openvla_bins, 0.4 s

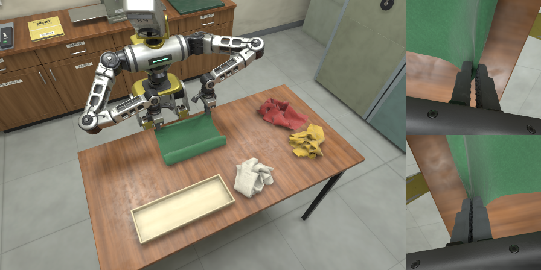R -231 -38 1317, 0 65 76, 42 69 -58, 2. L 23 -126 1393, -1 65 76, -42 -69 59, 8. Base. Camera 1845, 1 -65 -76

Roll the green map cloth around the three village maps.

138 121 88 128 128 128 1 137 122 88 128 128 128 17 128 128 128
